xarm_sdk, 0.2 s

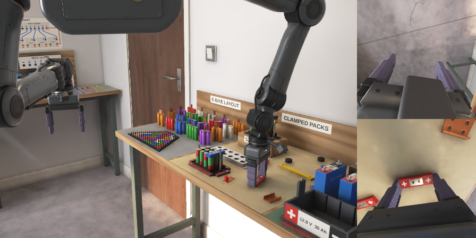R 75 -444 15, 0 0 -100, -67 74 0, 72. L 261 187 184, 0 0 -100, 0 -100 0, 94. Base. Camera -907 2 523, 95 -17 -27, -18 -98 -2
right.set_servo_cartesian([74.9, -443.7, 15.1, 180.0, 0.2, -137.5])
right.set_gripper_position(647)
left.set_servo_cartesian([260.9, 186.6, 184.2, -180.0, 0.0, 0.0])
left.set_gripper_position(850)
base.move(0.0, 0.0, 0.0)

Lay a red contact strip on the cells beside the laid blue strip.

right.set_servo_cartesian([75.0, -443.8, 16.7, 180.0, 0.2, -137.5])
right.set_gripper_position(565)
left.set_servo_cartesian([260.7, 186.7, 184.5, -180.0, 0.0, 0.0])
